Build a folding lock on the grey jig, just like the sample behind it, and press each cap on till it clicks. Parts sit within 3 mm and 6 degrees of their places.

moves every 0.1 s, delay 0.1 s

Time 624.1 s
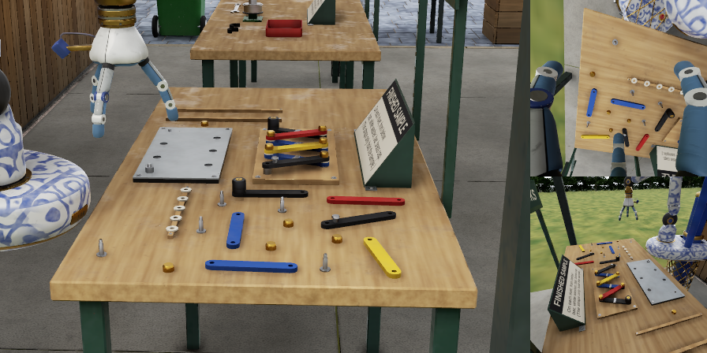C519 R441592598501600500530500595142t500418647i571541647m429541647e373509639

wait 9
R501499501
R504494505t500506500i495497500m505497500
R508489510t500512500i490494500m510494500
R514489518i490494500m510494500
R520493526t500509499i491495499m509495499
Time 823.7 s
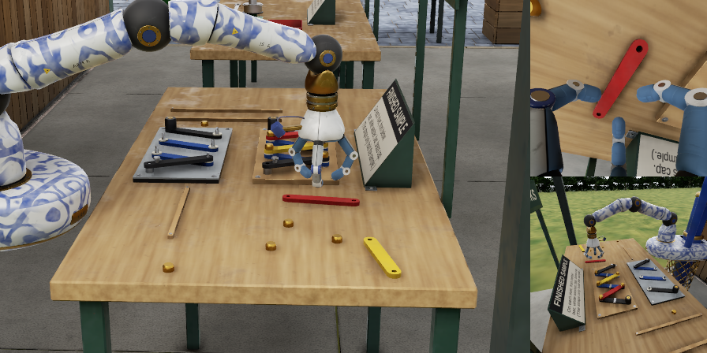C519 R526641658501600501519499598047t500468632i528516632m473516633e447564642

hold
R500501500
R500508500
R500516500
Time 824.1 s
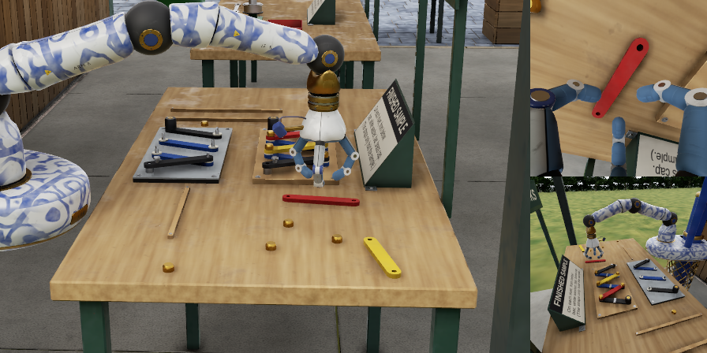C519 R526641658501600501518499598047t500468632i528516632m473516633e447564642

R500520500
R500520500
R500517500
R500513500
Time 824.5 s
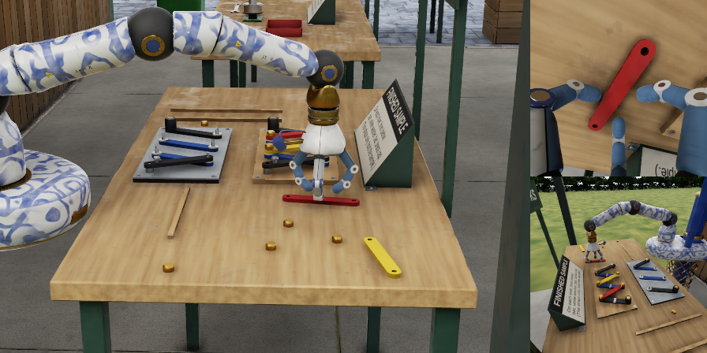C519 R527649658501600501518499598047t500468632i528516632m473516633e448567642

hold
R499503500
hold
Rt500500501i499500501
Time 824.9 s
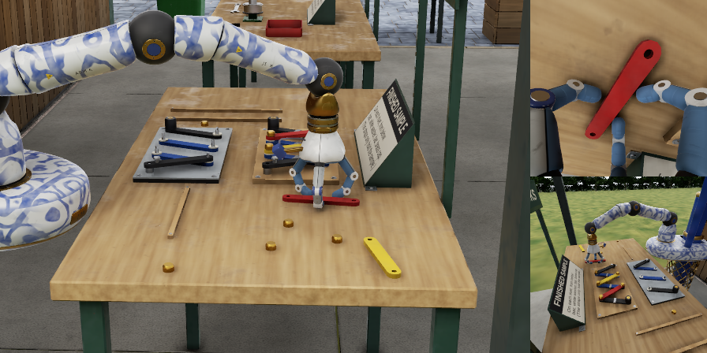C519 R527652658501600501518499598047t500469632i527516632m473515632e449568642

Rt500502501i498499501m502499501
Rt500504501i496497501m504498501
hold
Rt500503500i496498500m504498500
Rt500505500i496498500m504498500
R500503500i496498500m504498500
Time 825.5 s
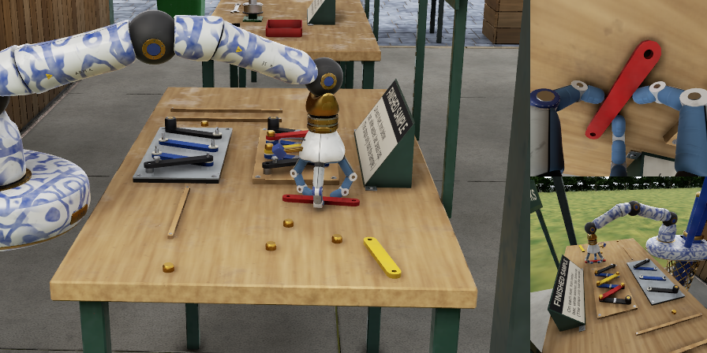C519 R527652658501600501518499598037t500473632i523513632m478513632e449568642

Rm504498500
Rt500498501i497498501m504498501
Ri501500501m504497501
hold
Rm504497500
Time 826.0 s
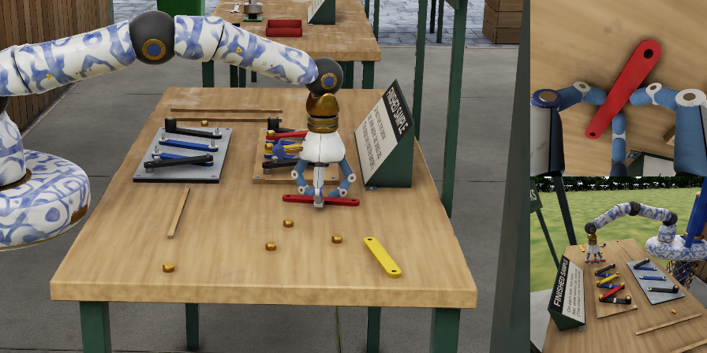C519 R527652658501600501518499598031t500474632i520511632m482511632e449569642

R499503499500500500500t500499500m504497500
Rm502498500
Rt500503499i497499499m501498499
Rt500505499i495497498m503497498
Rt500507498i493495496m505496496
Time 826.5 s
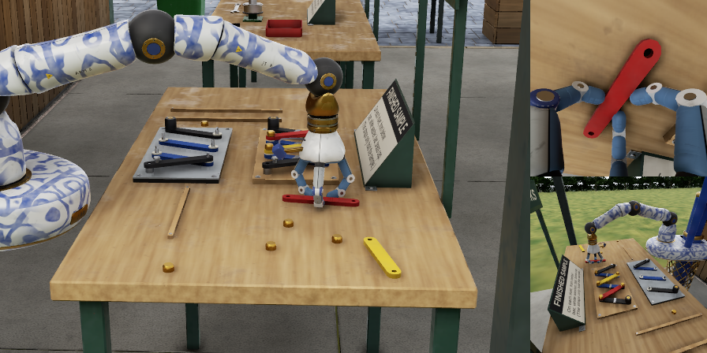C519 R527652658502600501518499598030t500473632i521512632m484510632e449568642

Ri495496497
Rt500506498i496496498m506495496
Rm505495497
hold
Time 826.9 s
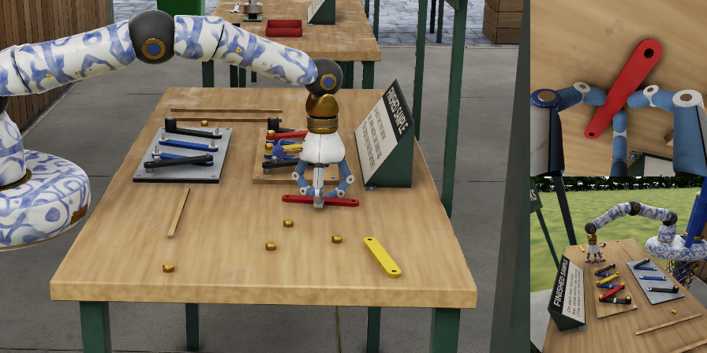C519 R527652657502600500519499598025t500475631i516510630m486510631e449568642

Ri498496499m503494498
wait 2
R500505501t500509497i495494496m505491495
R500507501t500512495i491492494m509489492
R500509501i491491493m509488492
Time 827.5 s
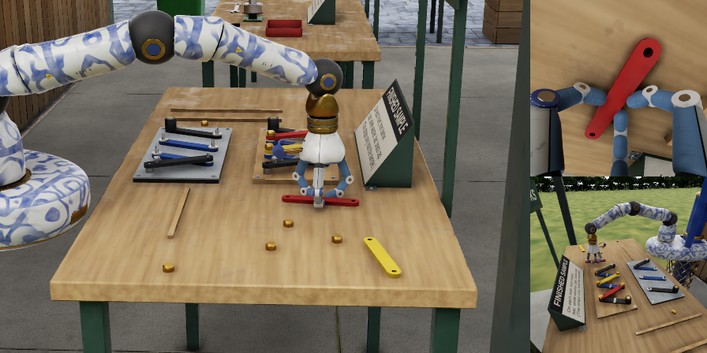C519 R527652657502600500519499598024t500475631i515510631m488510631e449568642

R500510501i493491494m508488492
Ri492492493m509490492
R500509501
R500505501
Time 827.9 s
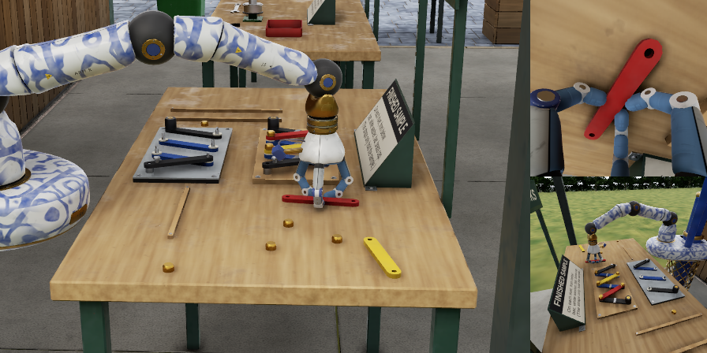C519 R527652657502600500519500598020t500476630i511511629m491511630e449569643

R500500501
R500496501i496492495m505490494
R500492501
R500486500t500512494i498493496
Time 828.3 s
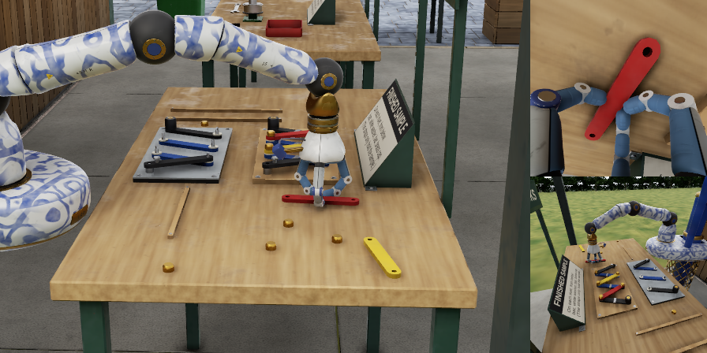C519 R527651658501600500518500598018t500476632i509510628m493510629e449568642

R498482502
R493479509500498500500
R486478519500496500500
R479479529500495500500
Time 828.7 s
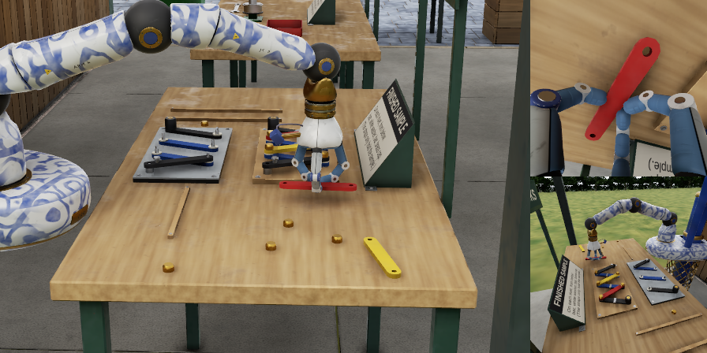C519 R523643662502600500515499599018t500476632i509510628m494511629e446560643

R473483537500495500500
R469486542500494501500t500512493i498492497m503490495
R467488544500493501500
R467490544500493501500
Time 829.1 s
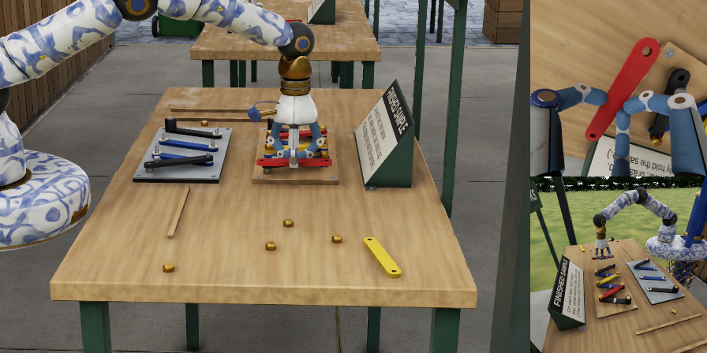C519 R510637679502600500506500600017t500476631i509510628m494511629e438547649

R468492544500493500500
R468493545500492500500
R467494545501492501500
R467495545501492501500
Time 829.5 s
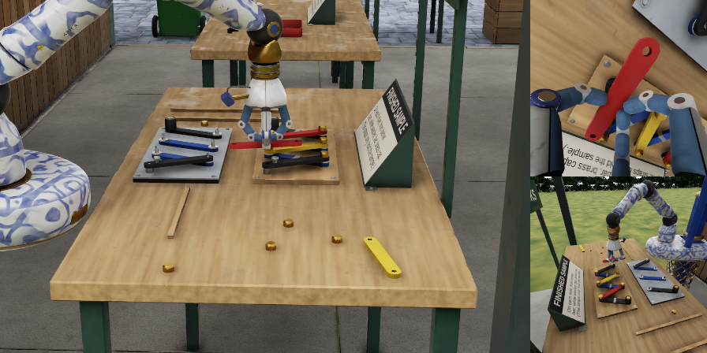C519 R495634698502600501495499600017t500476631i509510628m494511629e432540656

R468496545500492501500
R467497545500492501500
R467497545500492500500t500512493i499491497m502489495
R467498545500492500500
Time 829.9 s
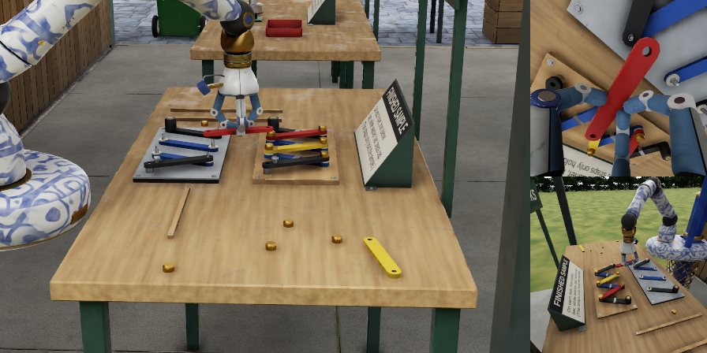C519 R480632717501600501483500599017t500476631i509510629m494511629e427537664

R467499545500492501500
R468501544501493501500
R469502543501493500500
R471503540500494500500
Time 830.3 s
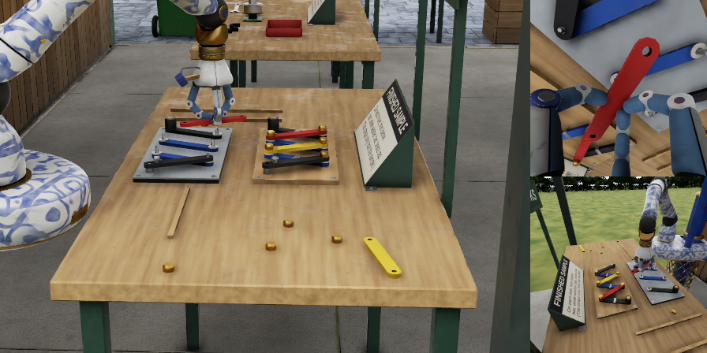C519 R465633735501600501472499596017t500476631i509510629m493511629e423538673

R474504535500495500500
R479506528501496500500
R484507522501497500500
R490507515
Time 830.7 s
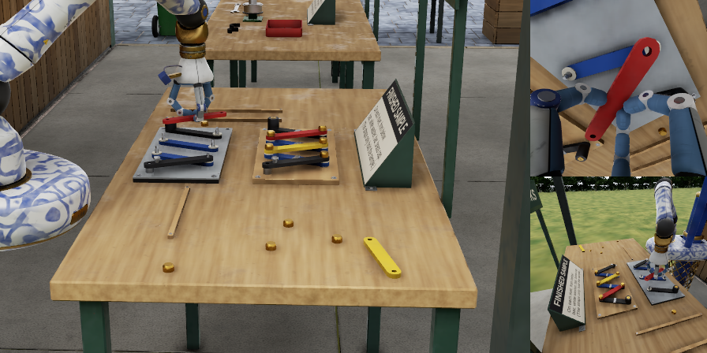C519 R456635748501600501466499594017t500476631i509510629m493511629e421540681

R494507509500499500500
R497505503
Ri500491498m501488495
hold
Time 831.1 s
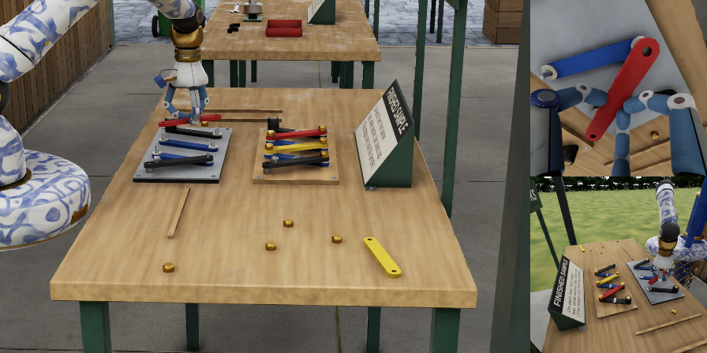C519 R454638750501600501466499594017t500476631i509510629m493510629e421542683

hold
hold
R500503501501501502500
R500506501503501504500
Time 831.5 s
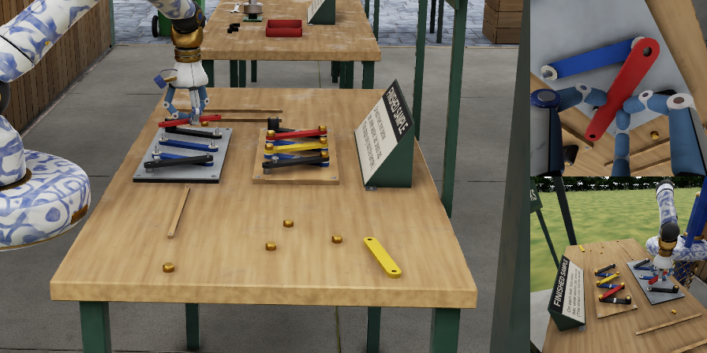C519 R454638750500600501466499594017t500476631i509510629m493510630e421542683

R500507500
R500507499501500501500
R500505500
R501503500
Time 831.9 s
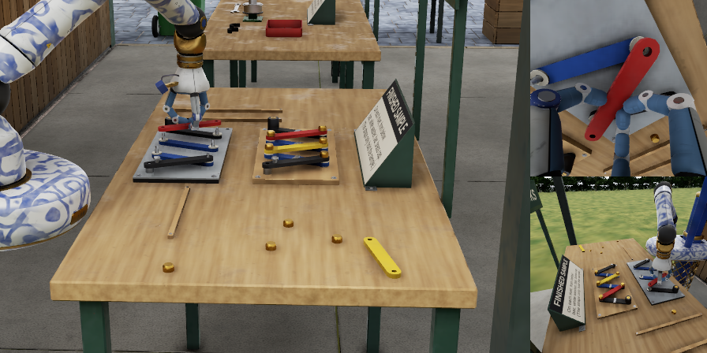C519 R454641751497600504467495594017t500476631i509510629m493510630e423544683

R500503500t500513492i501491497
R499505500
R500507499
R500507499
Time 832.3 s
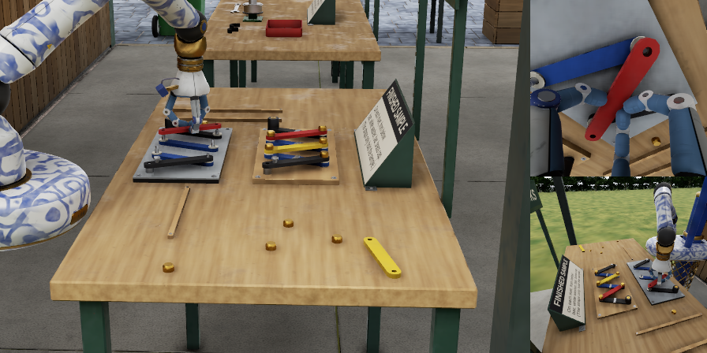C519 R454644751497600504467495594017t500477631i509510629m493510630e424545683

R500506500
R500505500
R500503500
hold
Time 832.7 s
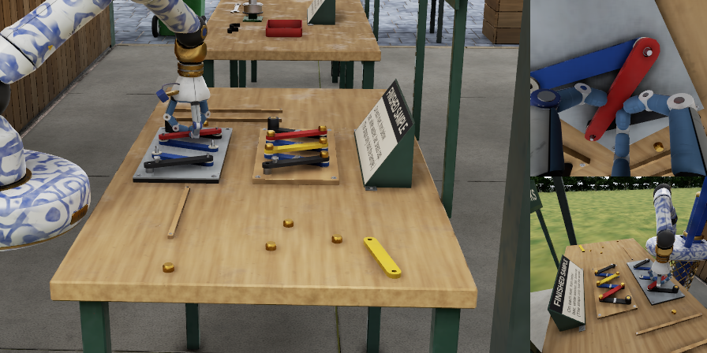C519 R454646751497600504467495594017t500477630i509510629m493510630e424546684

hold
Rt500509495i499496498m502493496
Rt500503498i500498499m500497499
Rt500499500i501500500m499500500
Ri501500500m499500500
Rt500498500i502501500m498501500
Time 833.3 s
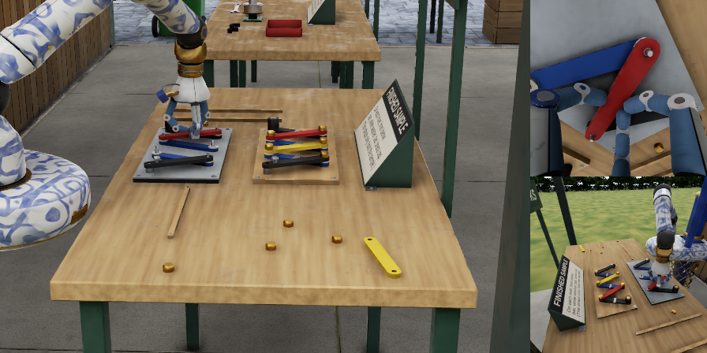C519 R454646751497600504467495594019t500475631i509511629m493511630e424546684

Rt500498499i503501500m497501500
Rt500495500i508503501m492503501
Rt500491503i514505502m482506501
Rt500493504i514504503m484504502
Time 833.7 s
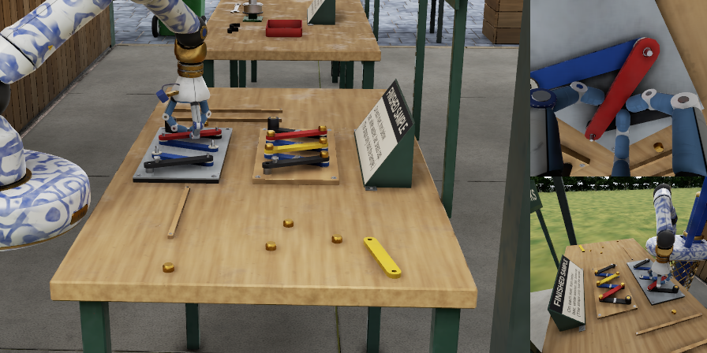C519 R454646751497600504467495594031t500470631i516513630m486514631e424546684

Rt500498502
Rt500502499m494500501
Ri503500501
hold
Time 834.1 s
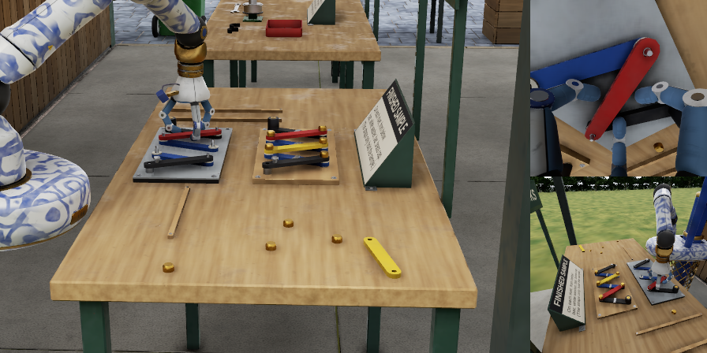C519 R454646751497600504467495594046t500468633i525516632m474516632e424546684

hold
R500490500
R500481500m500500501
R500477499
R500480499
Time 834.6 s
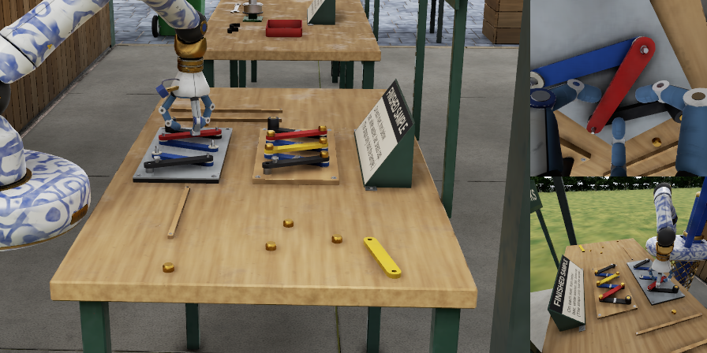C519 R454641751497600504467495594046t500469632i527515633m473516632e423543682

R500488500
hold
hold
hold
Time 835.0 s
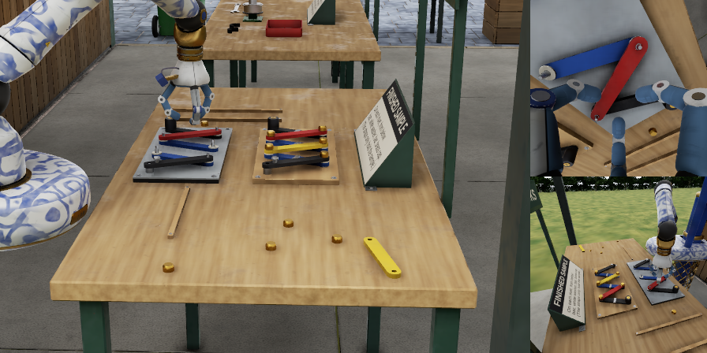C519 R454637751497600504467495594046t500469632i527515633m473516633e422542682

B500499501
B502491510
B505477527
R499498498 B509462545
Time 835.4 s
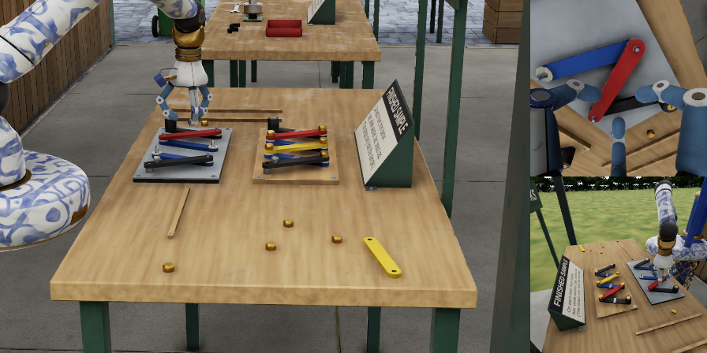C519 R450637750497600503463496593046t500469632i527515633m473516633e420542680

B511452557
B512448561
B512450559
B510458550
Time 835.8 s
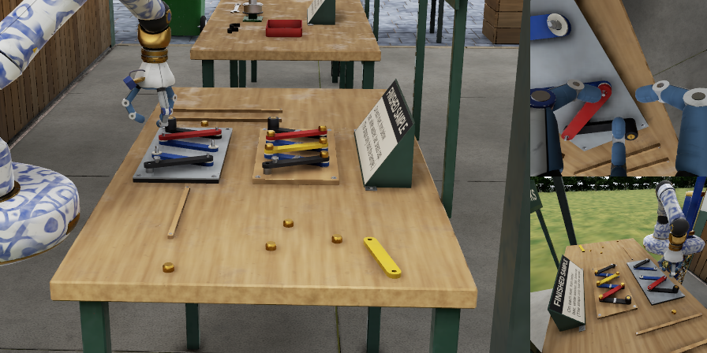C519 R431637744496600503449495586046t500469632i527515633m473516633e414542672

B507471534
B503487516
hold
hold
